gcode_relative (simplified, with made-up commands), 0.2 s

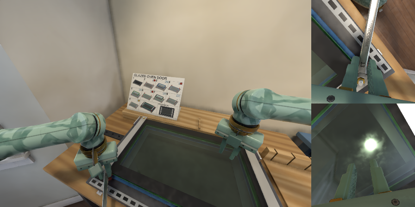R 438 -263 187, 0 0 -100, -72 -69 0, 24. L 393 182 130, -9 -3 -100, -29 96 -1, 16. Base. Head 0 30. Camera 196 0 536, 87 0 -50, 0 -100 0

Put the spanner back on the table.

T2 G91 G1 X-1.1 Y-3.2 Z0.0 A-0.2 B0.1 C3.1 S0.5
